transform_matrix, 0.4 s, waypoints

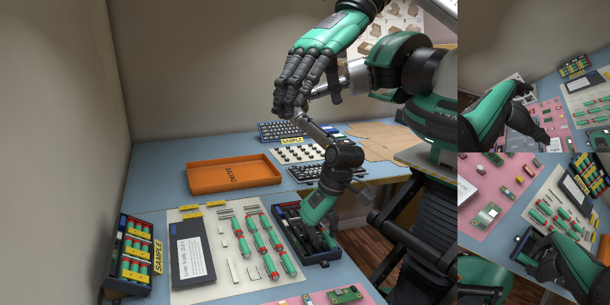R 378 -66 38, -43 2 -90, 87 -27 -42, 13, tips 15 31 124, 24 59 126, 6 59 125, -10 43 56, -22 41 51. L 519 -9 408, 0 0 -100, -100 0 0, 96, tips 15 12 123, 21 -106 124, 4 -106 125, -13 -107 122, -28 -104 102. Base. Camera 833 347 531, -39 -82 -41, -90 44 -3
right matrix: 0.257 0.865 -0.431 0.378 0.962 -0.274 0.023 -0.066 -0.098 -0.420 -0.902 0.038; gripper: 0.013; thumb: 0.015 0.031 0.124; index: 0.024 0.059 0.126; middle: 0.006 0.059 0.125; ring: -0.010 0.043 0.056; little: -0.022 0.041 0.051
left matrix: -0.001 -1.000 0.000 0.519 -1.000 0.001 0.000 -0.009 0.000 0.000 -1.000 0.408; gripper: 0.096; thumb: 0.015 0.012 0.123; index: 0.021 -0.106 0.124; middle: 0.004 -0.106 0.125; ring: -0.013 -0.107 0.122; little: -0.028 -0.104 0.102
base: 0.000 0.000 0.000

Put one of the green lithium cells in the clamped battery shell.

right matrix: 0.258 0.872 -0.417 0.377 0.966 -0.245 0.086 -0.067 -0.027 -0.425 -0.905 0.031; gripper: 0.000; thumb: 0.017 0.044 0.120; index: 0.023 0.052 0.123; middle: 0.006 0.053 0.123; little: -0.022 0.041 0.052
